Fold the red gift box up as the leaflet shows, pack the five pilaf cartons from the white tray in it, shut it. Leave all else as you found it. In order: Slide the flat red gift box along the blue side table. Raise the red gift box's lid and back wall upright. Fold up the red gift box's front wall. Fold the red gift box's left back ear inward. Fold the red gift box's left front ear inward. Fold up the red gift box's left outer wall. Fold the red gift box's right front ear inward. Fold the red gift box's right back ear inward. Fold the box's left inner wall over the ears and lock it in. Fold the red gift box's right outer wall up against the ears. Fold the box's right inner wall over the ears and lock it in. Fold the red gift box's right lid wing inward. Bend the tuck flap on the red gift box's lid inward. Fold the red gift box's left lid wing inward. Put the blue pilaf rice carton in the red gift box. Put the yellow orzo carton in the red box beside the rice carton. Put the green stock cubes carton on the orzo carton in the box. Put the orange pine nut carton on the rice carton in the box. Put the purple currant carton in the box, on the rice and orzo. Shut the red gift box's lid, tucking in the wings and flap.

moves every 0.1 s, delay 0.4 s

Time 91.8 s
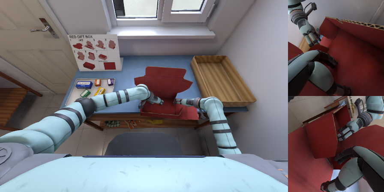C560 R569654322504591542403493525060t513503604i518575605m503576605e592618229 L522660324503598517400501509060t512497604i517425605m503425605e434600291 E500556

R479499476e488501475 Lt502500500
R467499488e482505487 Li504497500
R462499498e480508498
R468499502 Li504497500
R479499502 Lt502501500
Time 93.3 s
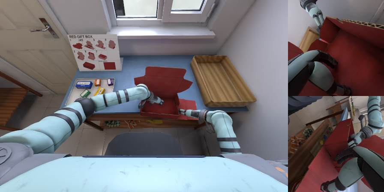C560 R571654304504588548403492523060t513503604i518576605m503576605e590615209 L522659324503598517400502508060t513497604i518425605m503425605e434600291 E500556

R504504478516495496500
R504503479515496496500
R503502484513496497500 Lt502502500
R502501490509497498500
R501500495504499499500 Li504496500
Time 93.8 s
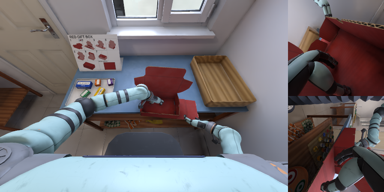C560 R578655295504569572401494511060t513503604i518576605m503576605e582612195 L522660325503598517400502508060t513497604i518425605m503425605e434600292 E500556

hold
hold
hold
hold
R500500501
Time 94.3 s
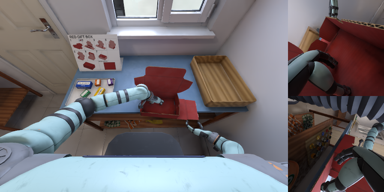C560 R579656288503553585400497505060t513503604i518576605m503576605e575609188 L522660325503598517400502508060t513497604i518425605m503425605e434600292 E500556

R500500502
R500500502
Li504495500
hold
Lt502503501
R500500501
R500507500
R499515500e505501502 Lt502503500
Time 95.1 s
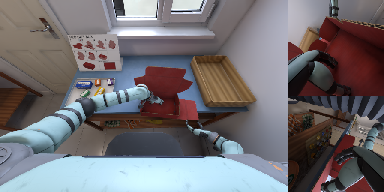C560 R579656288503553585400497505060t513503604i518576605m503576605e575610188 L522660325503598517400502508060t513497604i518425605m503425605e434600292 E500556

R500522504e506504508
R502525509
R502519516 Lt502503499i503496500
R502509521
R502498520498500500500
R502490516497499500500
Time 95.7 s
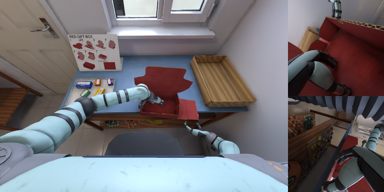C560 R579662289503553585400497505060t513503604i518576605m503576605e577611190 L522659325503598518400501508060t513497605i518424605m503425605e434600292 E500556

R502481511494499502500 Li502496500
R500474509490498503500
R494469511487496505500 Lt503503500
R488468513485495507500 Li502500500
R481471517485495508500 Lt503501500i502502500
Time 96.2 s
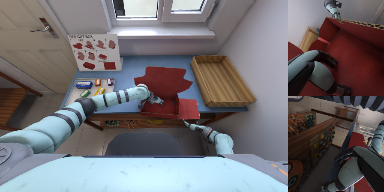C560 R580666297502555584400497504061t513503604i518576605m505576605e580614199 L522660325503598517400502509060t513497604i518424605m503425605e434600292 E500556

R476475519486494508500m497501500 Lt503500500
R476476519490494508500 Li502503500
R479476518493494508500 Lt503499500
R484474516497494508500 Lt503498501i502504501
R485472517500495508500e506500522 Li502505501
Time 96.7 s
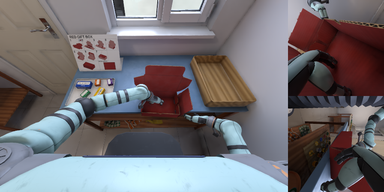C560 R575652303490572568401488498060t513503604i518576605m504575605e598609205 L522660324503598517400502509064t512499604i518421605m503425605e434600292 E500556

R483477518500495507500m500508501e501504523 Lt504496501
R482487519501495507500i500508500m500506500e498506524 Li502505501
R480500521501495507500i500510500m501503500e491510525 Lt504495500i502506501
R480511521501496507500i500511499m501499500e485512525 Lt504495500
R484514516501497505500i500508499m501498500 Lt504494500i502508501
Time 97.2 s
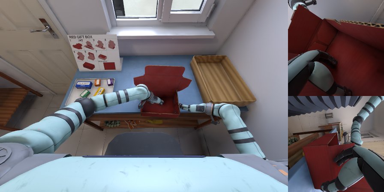C560 R565639312472576558404473489056t513503604i518570605m502573605e606608220 L521660324503598517400501509065t512500604i518422605m503425605e433600291 E500556

R490511510501498503500i500505499
R495506505 Lt504494501i501510502
R498502502500500500500i501500500 Lt504493501
Ri501498500 Li501511501
Ri501497501 Li501512501
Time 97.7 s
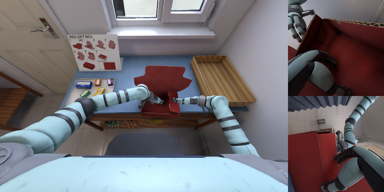C560 R556640322458572556410462481062t513503604i517579605m503577606e603612233 L522660324503598517400501509064t513499604i518421605m503425605e434600291 E500556

Rt500503500i500495501m500497500 Lt504492501
R498503501500500498500t500505500i500492501m500495500 Li501513501
R497507501500500496500t500505500i500493501m500495500 Lt504491501i501513500
R496509501499503493500t500505500m500495500 Lt504490501i501514500
R496511502499505490500t500504500i501495500m500495500
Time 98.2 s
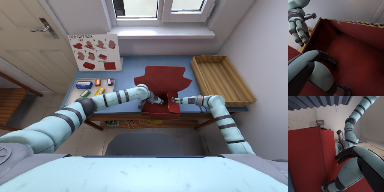C560 R555641323456571556410461480063t513503604i518581605m503576605e601613235 L522660324503598517400502509064t513499604i518421605m503425605e434600291 E500556

R497510503499507488500t500504500m500495500 Li501515500
R498509503499509488500t500499500i500496500m500495500 Lt504489500
R499508503500509488500i500499500m500495500 Lt504488500i500516500
R499509502500508489500m500495500 Lt504488500
R500509502499507490500t500501500i500499500m500499500
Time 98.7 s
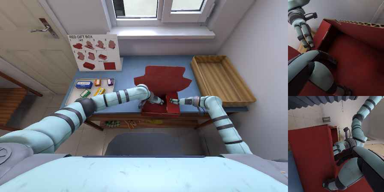C560 R554646324468576557405472485051t513509604i518575605m503569605e600614234 L522660324503598517400502509064t512500604i518422605m503425605e434600292 E500556

R501509503499507490500t500508499i500495500m500498499 Li500513500
R501509503500506491500
R501509502500505493500t500506500 Lt503493501
R502507502499504495500t500505500i500495500m501496500 Lt502495501i501508501
R502505501499503497500t500504500m501495500 Lt502496501
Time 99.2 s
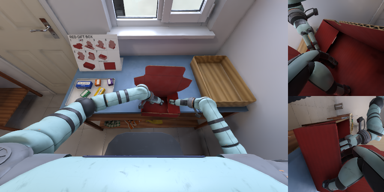C560 R555651325493581559400492500048t513509604i518573605m503565606e598615232 L522660324503598517400501509057t513495604i518427605m503425605e434600292 E500556

R503504501500501498500t500504500i500496500 Lt502498500i501505501
R503503501t500504500i500496500m500495500 Lt502500500
R503501501500499501500t500504500i500496500m500495500 Lt502501500i500503500
R503499501t500505499i500495499m500495499 Lt501503500i500502500
R504497501500499501500t500506499i500495499m500494499 Lt501504500i500501500
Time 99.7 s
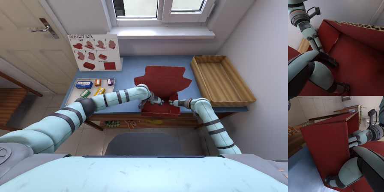C560 R556655325506581558400501508034t513518604i518567605m504562605e595617231 L522659324503598517400501509052t514491605i518430606m503425605e434600292 E500556

R503496501t501507499i500494500m500493499 Lt501505500i501500500
R502496501t501506499i500494500m500493499e500500499 Lt501506500i501499500
R502497500t501507498i500493499m500492498e499501499 Lt501507500i501498501
Rt500508498i500492498m500491498 Lt501508500i501497501
R501498501t500509498i500491498m500490497 Lt500509500i500496501
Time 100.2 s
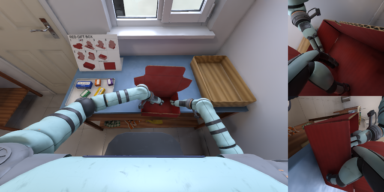C560 R557655325504581559400500506024t513524603i518562605m503559605e596616231 L522659324503598517400502509052t514491605i518430605m503425605e434600292 E500556

R500499501t500509497i500491498m500490497 L501499500500500500500t500508500i500495500
Rt500511497i499491498 Lt500509499i500494500
Rt501514496i499490498m501490497 Lt500502500
Rt501516495 L499499499t499498500i500498500
R499499498t502518494i500490498m501490497 Lt499496500i500499499
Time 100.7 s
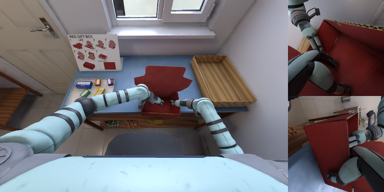C560 R558654325504581559400500506019t514527603i518560605m503557606e596616230 L522659324503598517400502509057t513496605i518428606m503425605e434600292 E500556

R500498498t502519493i500489497m500489496 L498501499500500501500
R501495497t502520493 L497506500501500502500
R501494497i500488497 L496509500501500502500
R501494498t501521491i500487496m500488495 L496509500t500498500
Rt501523490i500486495m501487495 L496509500500500502500
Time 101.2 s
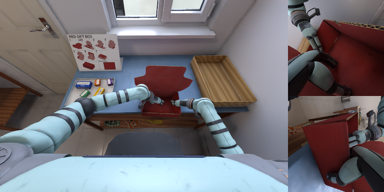C560 R558654325504581559400500506019t513525604i517558605m504555606e596616230 L522659323503599517400502509062t513499604i518424605m503425605e434600291 E500556

Rt500524490i499485495m501486495 L497509501i500503501
Rt500525489i499484495 L497509501i500504501
Rt500526489 Li500505501
Rt500527487m500486494 Lt501500501
Rt500529486i499484494m500486494 Lt502500501i500506501
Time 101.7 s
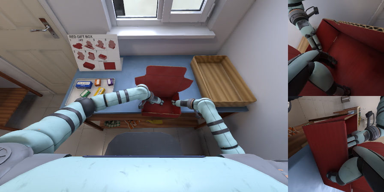C560 R558654324503581559400500506017t515526604i518557605m503554606e597616230 L522660324502598517400501509061t512497604i518421604m503425605e434600291 E500556

Rt501530485m500486494
Li500506502
Rt501528486m501488495 Lt502498500
Rt500525488i500492498 Li501506501
Rt499520491i500496499m501492496
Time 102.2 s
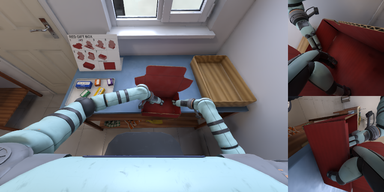C560 R558654325503581559400500506009t515529603i518551604m503550605e597616230 L522660324502599517400501509062t512498605i518423605m503425605e433600291 E500556

Rt498516494i500499500m500494497
R496498500t497513495i500501500m500495498
R495501500t497512496i500502501 Lt502497500i500507501
R495503501t497511496i500502501m500496498
R494504502t498510497i500499500m500497499
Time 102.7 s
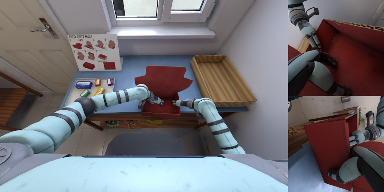C560 R559654325504581559400500506005t515530604i518548603m504547605e597615230 L522660324503598517400502509062t512498604i518423605m503425605e433600291 E500556

Rm500498499 Lt503497501i501508501
R496503502t499510497i500499499
Rt500510497 Lt503497501
Ri500501500
Rt502513495 Lt503496500i503506500
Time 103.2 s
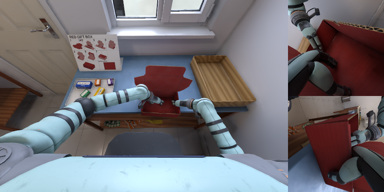C560 R558655325504580559400500506007t512528604i518549604m504546605e596616231 L522660324503598517400502509061t512498604i516424605m503425605e433600292 E500556

R497501501t503522491i500494498m500496498
Rt505531484i499487494m500492496
R497500501i499488495
R497499501t505530484m500491496 Lt502495501
R498498501
R499497501 Lt502494501
R499495501t505529485
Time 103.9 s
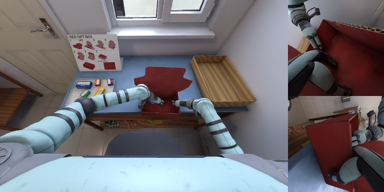C560 R558655325504580559400500506004t511530603i517546603m504546605e596616230 L522660324503598517400501509061t513498604i517425605m503425605e433600292 E500556

R499494501 Lt501494500i502506501
R499494501
R500493500
hold
Ri500487494m501488494 Lt500494500
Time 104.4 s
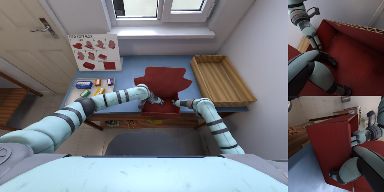C560 R558655325504581559400500506004t512531603i517547603m503547606e597616230 L522659324502598517400501509061t513498605i518424605m503425605e433600292 E500556

R499494500
hold
Lt500496500i503506502
hold
Rt503526487i500488494 Lt500498500
Rt502520491i500491496m502491495 Li503506501
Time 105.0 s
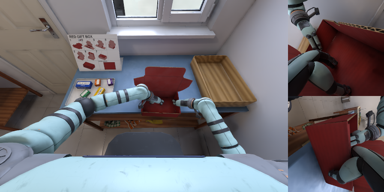C560 R559654325503581559400500506004t512532603i517548604m502548606e597615230 L522659324503598517400502509059t513495604i517424605m503425605e433600291 E500556

R500495499t501516493i501494497m502492496 Lt499499501
R500498499t500514495i501496499m502493497 Lt499500501i503506500
R500501498t499512496i500497499m501494497
R499504498t499510496i500498499 Lt499501500i503505500
R499507499t499509496m501494497
R500508499t500508497i500499500m501495498 Lt499501500
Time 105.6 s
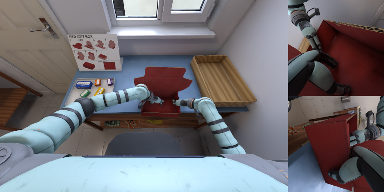C560 R559654325503581559400500506005t513531603i517548603m502548606e597615230 L522659324504598517400503509057t513494604i518425606m503425605e433600291 E500556

R500509499t502509497 Lt499502500
R500509500t503508498
R500508500t504508498 Lt499503500
R500510500 Li503504500
R500511500e494503499 Lt500504500i504504500
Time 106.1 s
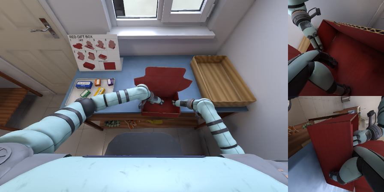C560 R559656325503580560400500506005t510531603i518549603m504548606e597616230 L522660324503598517400501508058t513495605i517425606m503425605e434600292 E500556

R501511500e493504498 Lt500504499
R501512501 Lt500505499
hold
R501511500 Lt501505500
hold
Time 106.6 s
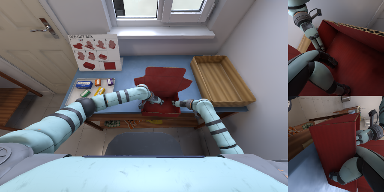C560 R559657326503581559400500506006t509530603i517548604m504548606e596616231 L522660325503598518400501508057t512495605i518425605m503425605e434600292 E500556

R501511501t504508498i500500499 Li502504501
Lt502503500
hold
Rt503507498i500500501 Lt502502500
Rt501503499i500500501m500498499
Rt500499500m500501500 Lt502501500
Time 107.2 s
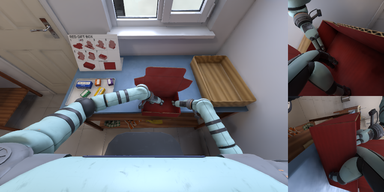C560 R559657326504582558400500507006t509529604i517548603m504547605e596616231 L522660324503598517400502509061t512498604i519425605m503425605e434600292 E500556

Rt500499500i500501499 Lt502500500
Rt500499500i500502499m500502500 Li501504501
Rt500498500i500503500m500503500 Lt502499500
Rt501496500i500506501m500506500
Rt503489500i500513502m500513500 Lt502498500
Rt503485501i500518502m500516500
Rt502482501i500521501m500519500
Rt501485500i500516500m500516500 Lt502498500i501505501
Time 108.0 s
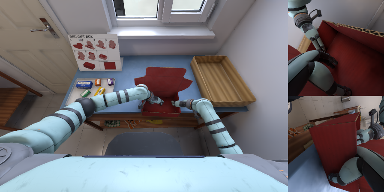C560 R559658325504582557400500507012t509526604i517551603m504550605e596616232 L522660324503598517400502509062t512499604i518424605m503425605e434600292 E500556

Rt501490500i500509500 Lt502497501
Ri500502500 Li501506501
hold
Lt502497501
Lt502496500
